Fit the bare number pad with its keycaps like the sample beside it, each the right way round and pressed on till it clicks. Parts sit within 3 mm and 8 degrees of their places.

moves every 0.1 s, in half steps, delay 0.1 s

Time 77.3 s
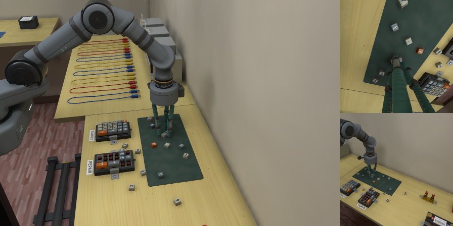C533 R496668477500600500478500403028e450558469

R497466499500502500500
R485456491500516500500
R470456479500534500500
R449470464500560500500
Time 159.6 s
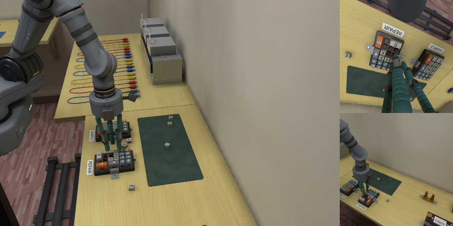C533 R452660446500600500404500527030e421537455

R500506500
R500506500
R501508502
R506508513500492500500
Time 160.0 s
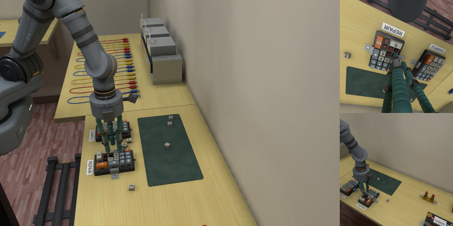C533 R452662446500600500404500527030e422538455

R515508528500480500500
R525510548500470500500
R534512566501460502500
R536514560501462502500
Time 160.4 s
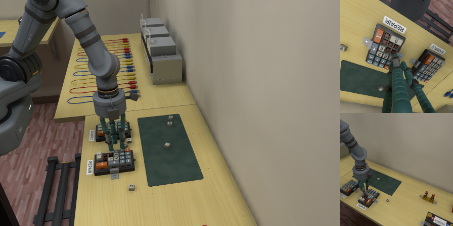C533 R456662452500600499401500512030e425540460

R522510536503476501500
R509504514503488498500
R502502503
R501504502
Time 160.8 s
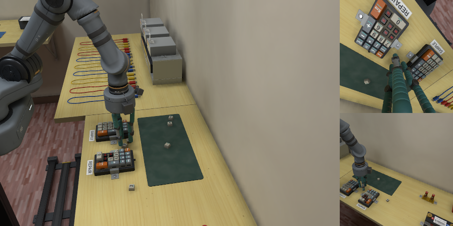C533 R460664459500600500400500496030e427542462

hold
hold
R499500498
R500502500
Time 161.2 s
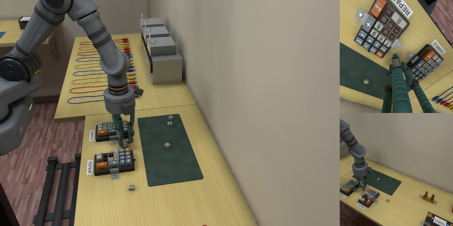C533 R460665460500600500400500496030e428542462

hold
hold
hold
hold
R499506498498498501500
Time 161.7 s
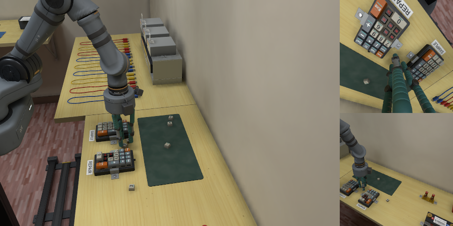C533 R460665460500600500400500496030e428542462

R498512497
R499514498500498500500
R499514498
R500510500
